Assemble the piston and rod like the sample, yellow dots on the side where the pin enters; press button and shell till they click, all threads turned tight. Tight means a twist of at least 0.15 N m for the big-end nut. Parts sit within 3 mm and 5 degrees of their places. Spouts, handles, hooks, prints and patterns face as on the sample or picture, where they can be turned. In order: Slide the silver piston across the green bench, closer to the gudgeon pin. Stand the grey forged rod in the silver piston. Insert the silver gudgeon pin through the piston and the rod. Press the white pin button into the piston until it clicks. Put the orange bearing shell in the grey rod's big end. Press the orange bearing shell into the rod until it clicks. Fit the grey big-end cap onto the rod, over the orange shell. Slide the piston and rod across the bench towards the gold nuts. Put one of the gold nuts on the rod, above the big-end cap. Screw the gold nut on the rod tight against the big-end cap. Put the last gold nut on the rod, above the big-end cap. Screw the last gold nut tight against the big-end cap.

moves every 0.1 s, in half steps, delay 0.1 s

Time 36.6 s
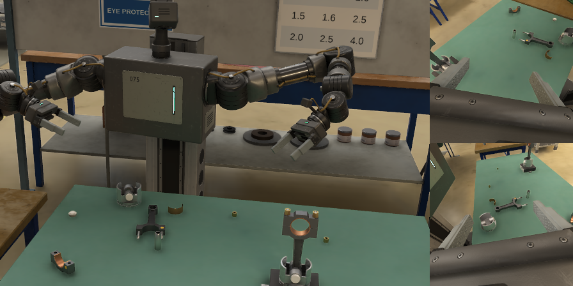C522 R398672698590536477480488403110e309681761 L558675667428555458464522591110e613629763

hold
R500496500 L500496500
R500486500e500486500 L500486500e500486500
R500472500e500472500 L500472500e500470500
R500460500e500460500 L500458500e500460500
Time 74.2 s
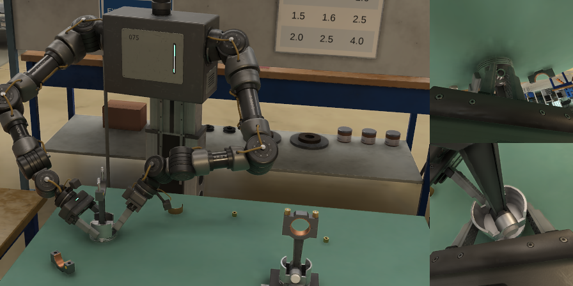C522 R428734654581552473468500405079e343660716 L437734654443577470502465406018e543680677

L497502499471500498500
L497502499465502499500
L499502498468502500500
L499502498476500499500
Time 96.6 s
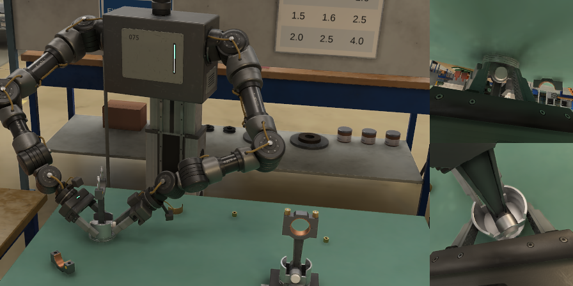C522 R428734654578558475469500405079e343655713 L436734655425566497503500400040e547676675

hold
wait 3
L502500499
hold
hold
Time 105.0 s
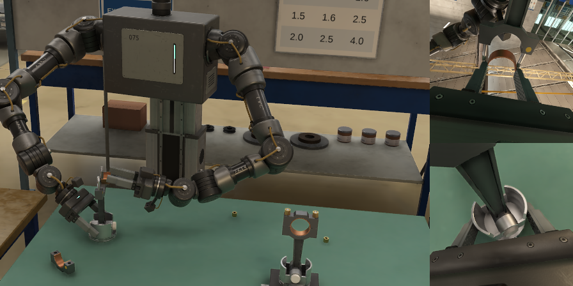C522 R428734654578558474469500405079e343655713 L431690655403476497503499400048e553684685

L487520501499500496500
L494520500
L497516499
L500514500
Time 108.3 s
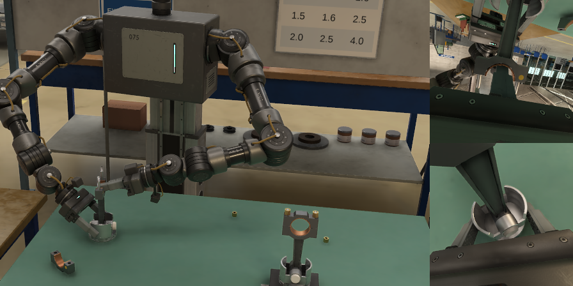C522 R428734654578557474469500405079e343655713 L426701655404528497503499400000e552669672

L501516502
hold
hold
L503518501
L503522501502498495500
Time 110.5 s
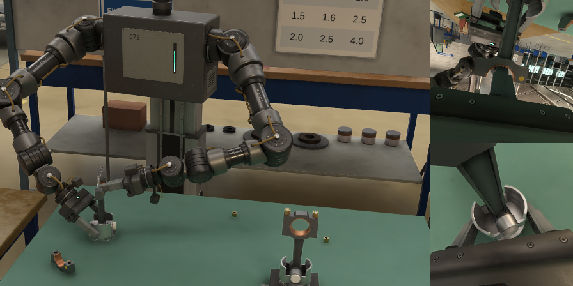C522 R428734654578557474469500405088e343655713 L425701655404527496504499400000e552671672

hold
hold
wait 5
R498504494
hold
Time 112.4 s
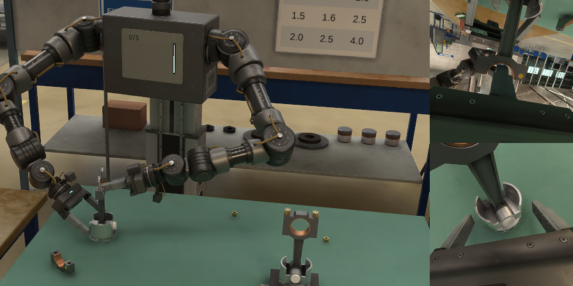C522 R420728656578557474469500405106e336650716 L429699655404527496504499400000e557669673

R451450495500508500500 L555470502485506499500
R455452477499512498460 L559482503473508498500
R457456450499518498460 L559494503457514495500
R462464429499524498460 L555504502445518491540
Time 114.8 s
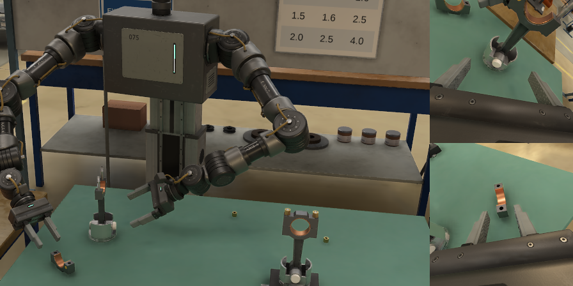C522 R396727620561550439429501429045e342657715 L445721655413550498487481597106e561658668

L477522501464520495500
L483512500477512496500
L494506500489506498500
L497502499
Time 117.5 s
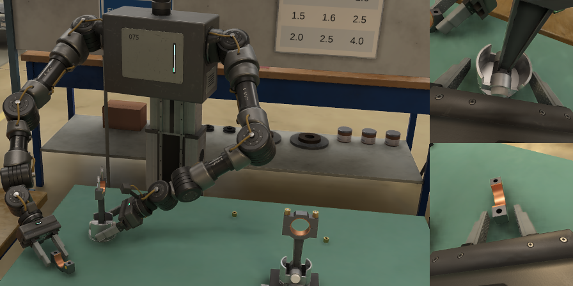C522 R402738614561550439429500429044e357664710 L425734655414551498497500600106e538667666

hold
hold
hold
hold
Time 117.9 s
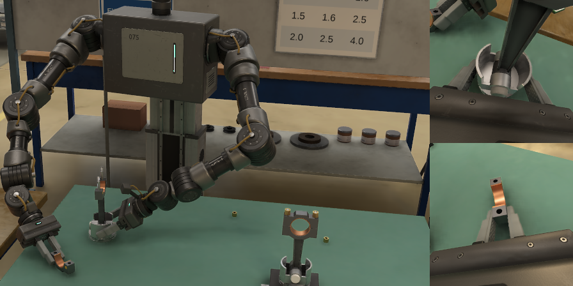C522 R402738614561550439429500430021e357664710 L425734655414551498497500600080e539667666

hold
R501492502 L500498500
R499480503501502497500
R496458501505506490500 L500494500500498500500
R494438502509508479500 L500492500500494500500
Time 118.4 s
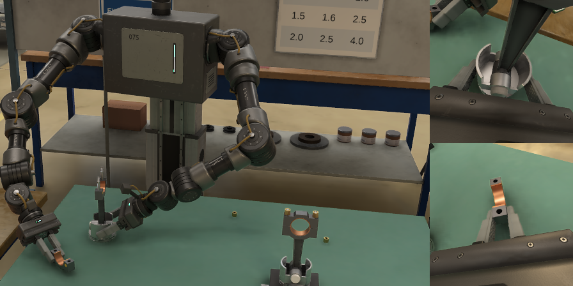C522 R402734614561549438428503431021e353662710 L425734655414552497497500600080e539667666

R491416505515514466500 L500490500500486500500
R490400508521518453500 L502488499501480502500
R490396513528518444500 L503490501501470502500
R492396514531518441500 L504492499499462503500
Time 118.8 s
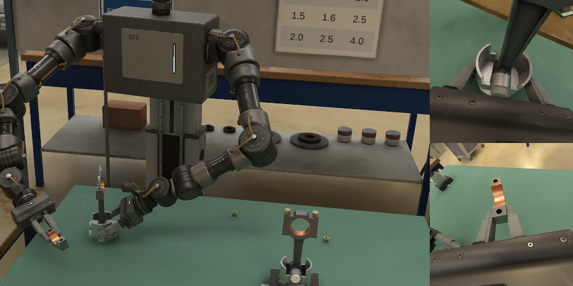C522 R400715616567539437426535443021e342658716 L425733654416552485482500598080e541669668

R494400517534518438500 L504494500498458501500
R496406519536516437500 L504494499499456503500
R498414522537512436500 L502494499499456503500
R502420523537510436500 L504496499499456503500
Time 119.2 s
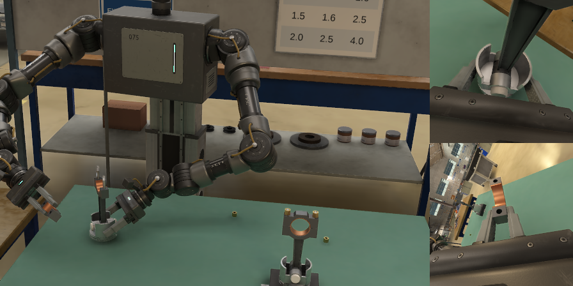C522 R399695619574523437446577466021e334658723 L426733653425552459453500588080e540678675

R506428526537508436500 L504490500498456501500e472542532
R509434529539504435500e488522530 L507492502500456500500
R512442532540500437500 L505494502501458502500
R512448532540498437500 L504498500499460503500
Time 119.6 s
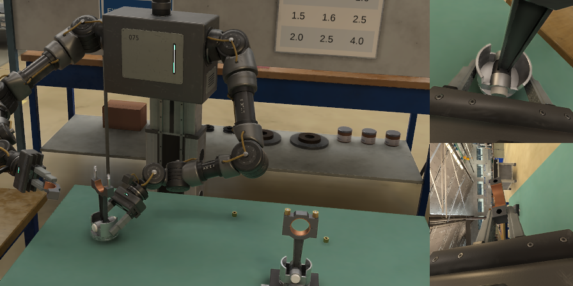C522 R401682625578506438487599493021e332663730 L427733653441552438428500569080e533687682

R516456535540496437500 L503498501498466501500
R521464537541492439500 L501500502498472501500
R524470540541488439500 L501502502498482501500
R527478543543486438500 L501504502498492501500
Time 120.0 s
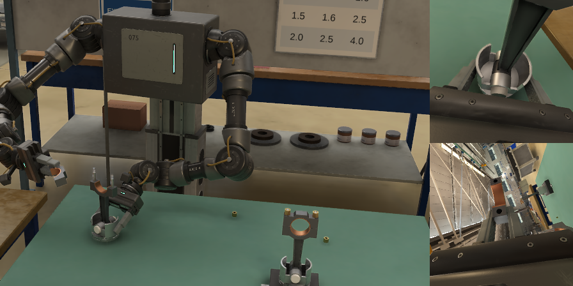C522 R405674632580489441531592523021e334671736 L428734653455552428415500553080e523692688

R531486546543482440500 L501502502
R533490547541480441500 L499500503
R534498549540476444500 L499500503500500500500
R537506552540474444500
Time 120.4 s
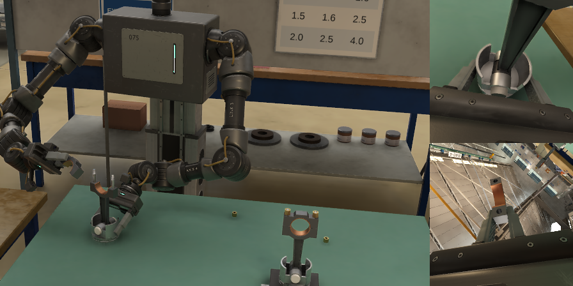C522 R411672642579472446558561554021e340682743 L428734653456551427415500552080e522693688

R540514553541470445500
R543520554541468445500
R541522551535470452500
R536522544530474461500
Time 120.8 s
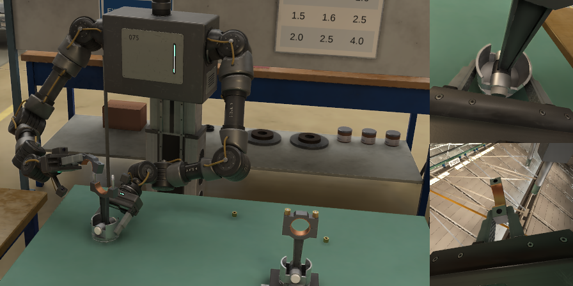C522 R420676653576456453559518579021e351693750 L428734653456552427414500552080e522693688

R526518533521480472500
R516512519512488482500
R508506510505494492500
hold
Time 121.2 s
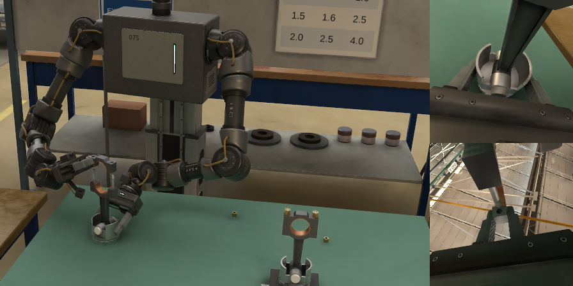C522 R424679657574450455552500585021e356697753 L428734653456552427414500552080e522693688

hold
hold
R499500503499500498500
R499504503497498497500
R499508503497496497500
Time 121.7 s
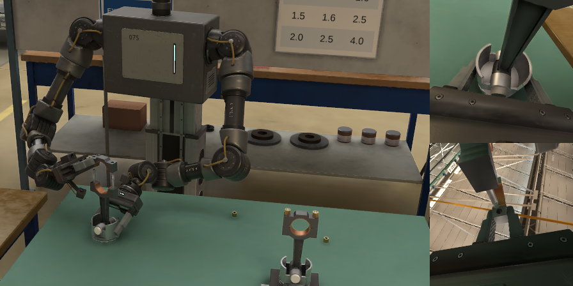C522 R424680658574449456551501586021e356697753 L428734653456552427414500552080e522693688

R499508503497496497500
R499508503
R498508501
R500508500
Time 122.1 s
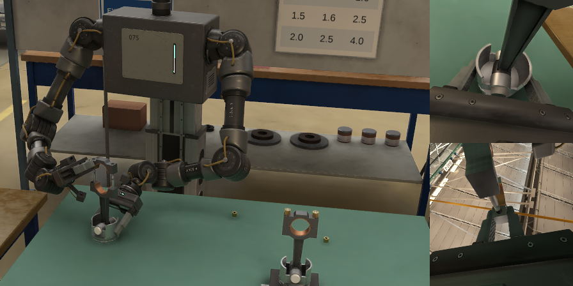C522 R423682658574448458550501587021e356697752 L428734653456551427414500552080e522693688

R500510500
R500510500
R500508500
R500512500500500500500
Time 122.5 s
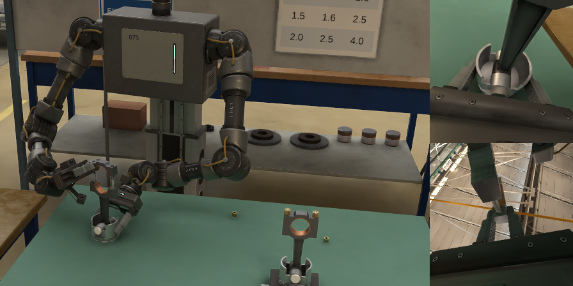C522 R424683658574447459550502587021e357697751 L428734653456551427414500552080e522693688

R500514500
R500498500500500500500 L500496500
R499498503503500503500
hold
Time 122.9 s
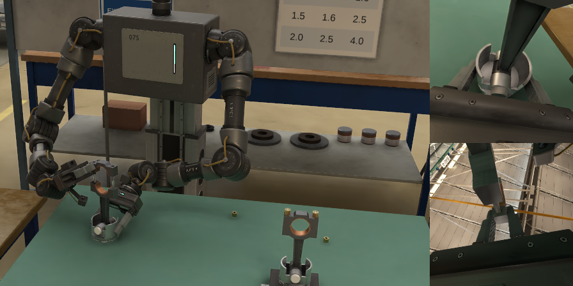C522 R424683658573446459550502587021e358697751 L428734653456552427415500552080e522693688

hold
hold
hold
R499502503501500502500
R497500503501500504500
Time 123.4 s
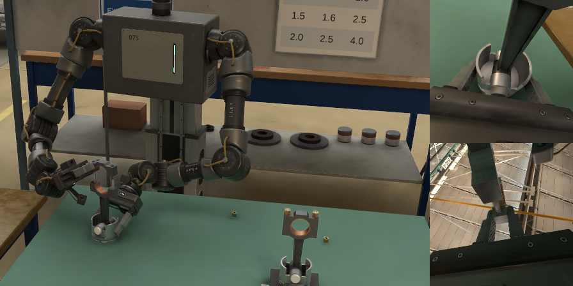C522 R423683658573446459550502587021e357697752 L428734653455552427415500552080e522693688

R497498503503502503500
R497496503503504503500
R496494501
R498498501
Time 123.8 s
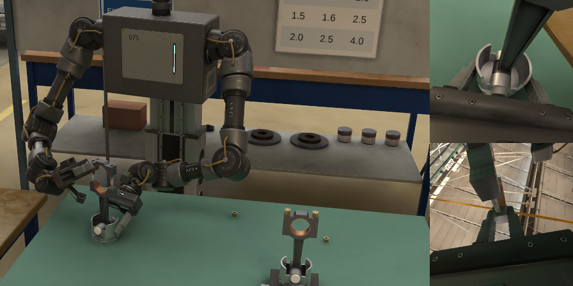C522 R423683658574448456552501586021e356697754 L428734653455552427415500552080e522693688

R501504502
R503508501
R501508502
R501506502
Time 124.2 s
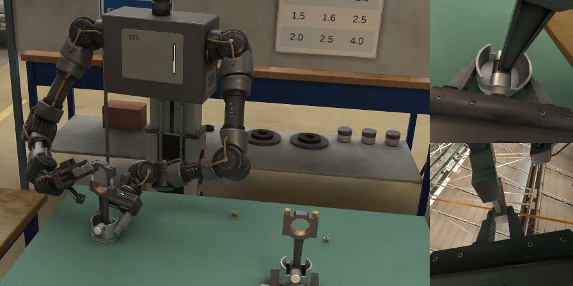C522 R423684658574448456552501586021e357697753 L428734653456552427415500552080e522693688

R501506502
R501508502
R502508499
R502508499
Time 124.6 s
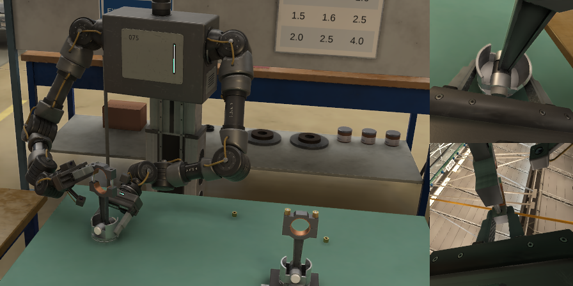C522 R423686658574448457552501586021e357697753 L428734653456552427415500552080e522693688

R502508499501500502500
R503510501
R504508499501500502500
R504508500503500501500
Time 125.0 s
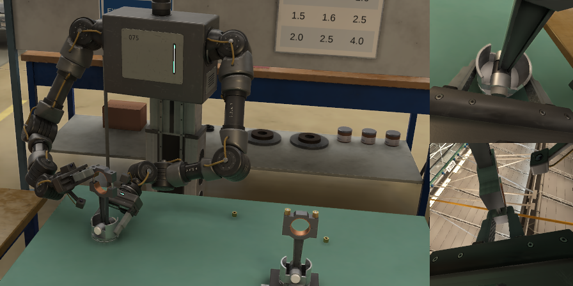C522 R423688658574449456552501586021e357697752 L428734653456552427415500552080e522693688

R504506499
R504506500501500502500
R504506499501500502500
R502508499
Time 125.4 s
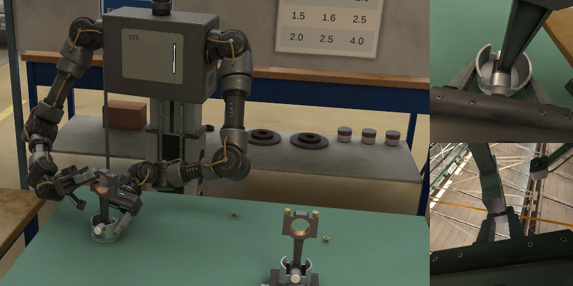C522 R424690657575451455552501586021e357697752 L428734653456552427415500552080e522693688

R504508499501500502500
R503508501
R503508501
R501510502
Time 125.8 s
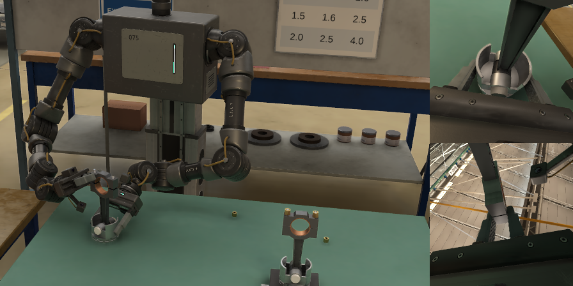C522 R424692657575452455552501586021e358697752 L428734653455552427415500552080e522693688

R501508502
R501506502
hold
hold
R502500499500500500500
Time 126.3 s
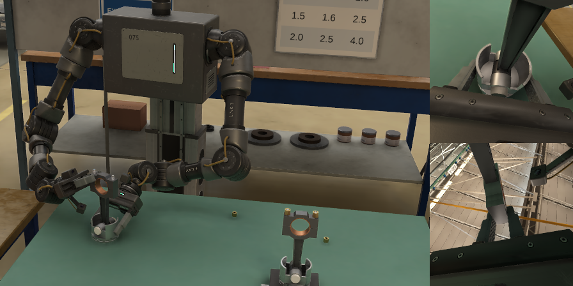C522 R424692657575451455552501586021e358697751 L428734653455552427415500552080e522693688

hold
hold
R501500502
hold
hold
R503500501502500499518
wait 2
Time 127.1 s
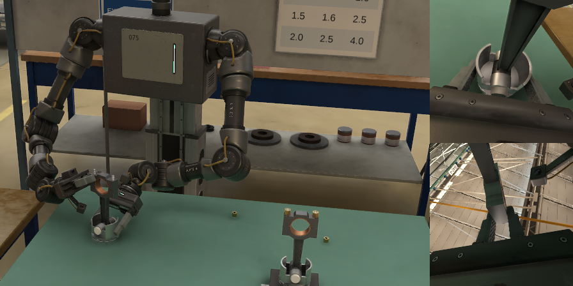C522 R424692657575452455552500586021e358697751 L428734653455552427415500552080e522693688

R501500502500500500500
hold
hold
hold
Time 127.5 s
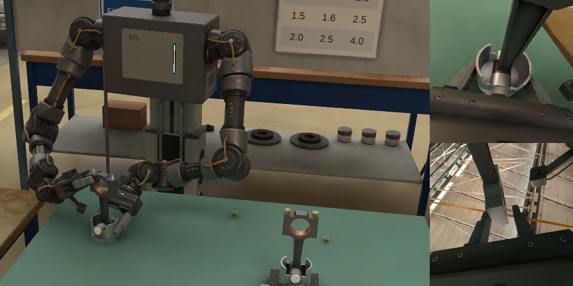C522 R424692657575452455552500586039e358697752 L428734653456552427415500552080e522693688

hold
hold
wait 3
R488494509
R474490516
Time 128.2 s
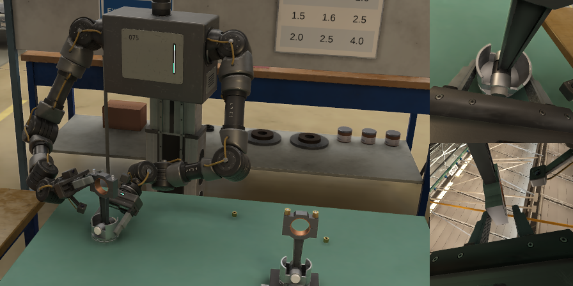C522 R424692657575452455552500586039e357697752 L428734653456552427415500552080e522693688

R459486527498500501500
R451484530
R457486527
R467488521 L501494502
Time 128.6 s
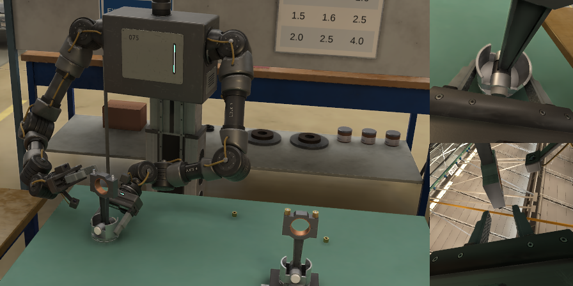C522 R415690662575452455552501586039e351696759 L428734653456552427415500552080e522693688

R483492511 L503492503500502500500
L508488503498504501500
L514488503498506501500
L520490507499510503500
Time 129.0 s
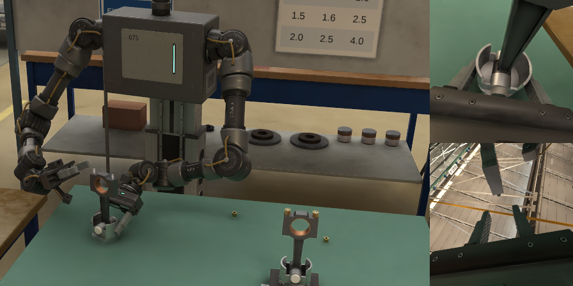C522 R412688664575452455552501586039e349695760 L429733653454552428416500553080e525692687

L528492511499514503500
L534494515498518501500
L536494514498520501500
L537496513500520500500
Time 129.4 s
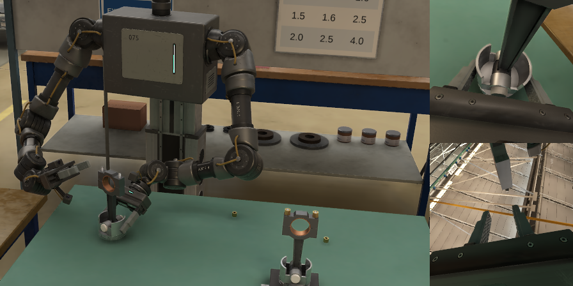C522 R412688664575452455552501586039e349695760 L435733655447552433422500562080e537689685

L537496513500518500500
L537494513498518501500
L536494514499520503500
L537496513501520502500
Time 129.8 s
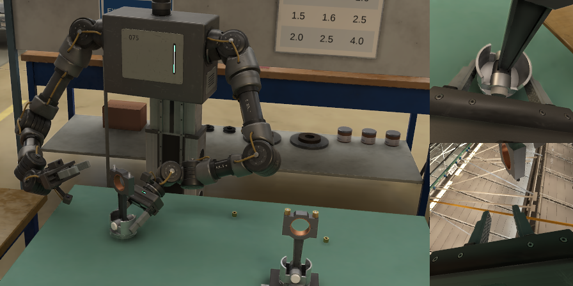C522 R412688664575452455552501586039e349695760 L442733658438552441431500573080e549683682

L537496513500518500500
L537494513498518501500
L536494516498520501500
L535496512498518501500
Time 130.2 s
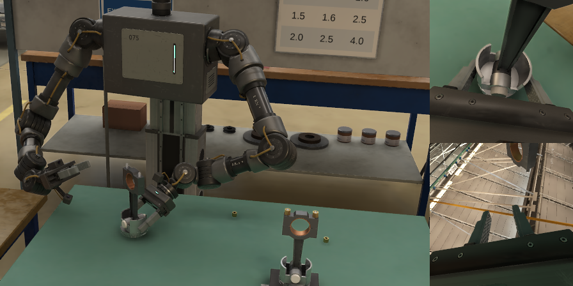C522 R412688664575452455552501586039e349695760 L450733660430552451442500582080e560676681

L530498510500514500500
L523500508500512500500
L513502506
L508504503498504501500
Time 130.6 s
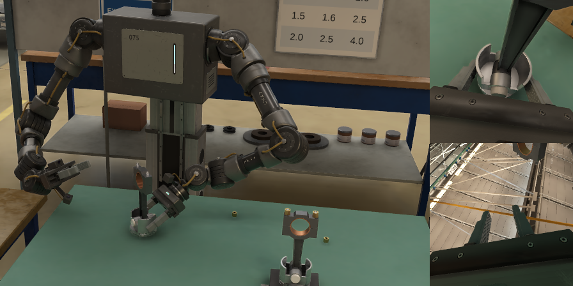C522 R412688664575452455552501586039e349695760 L456733662426552458451500587080e565672680

hold
L503500501
hold
L501500502
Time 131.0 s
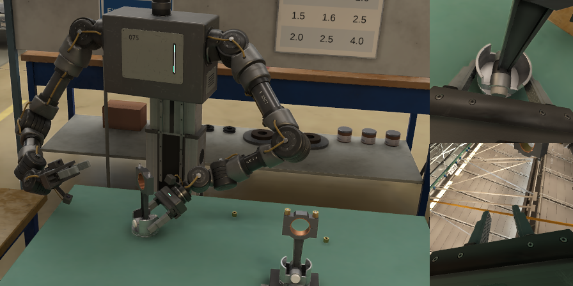C522 R412688664575452455552501586039e349695760 L456734662425552459452500588080e566672680

hold
hold
L501496502
hold
